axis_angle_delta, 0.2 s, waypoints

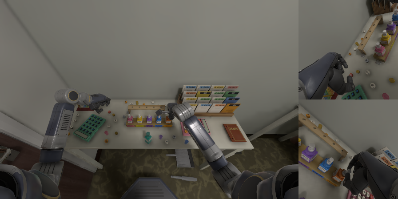R 501 -131 106, 2 -3 -100, 100 4 2, 2, tips 18 34 106, 19 57 108, 6 44 66, -10 41 59, -21 40 53. L 521 278 153, 0 0 -100, -87 49 0, 14, tips 17 -26 106, 17 -68 108, 7 -43 74, -10 -40 65, -22 -39 59. Base. Head 0 48. Camera 112 1 694, 67 0 -74, 0 -100 0

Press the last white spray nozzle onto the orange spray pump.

right position: 0.0 0.0 0.0; gripper: 0.0; thumb: 0.1 0.2 -0.1; index: 0.0 -0.2 -0.1; middle: 0.0 0.0 0.0; ring: 0.0 0.0 0.0; little: 0.0 0.1 0.0
left position: 0.0 0.0 0.0; gripper: 1.4; thumb: 0.0 0.0 0.0; index: 0.0 0.0 0.0; middle: 0.0 0.0 -0.1; ring: 0.0 0.0 0.0; little: 0.1 0.0 0.0
base: 0.0 0.0 0.0
head: -0.1 0.0
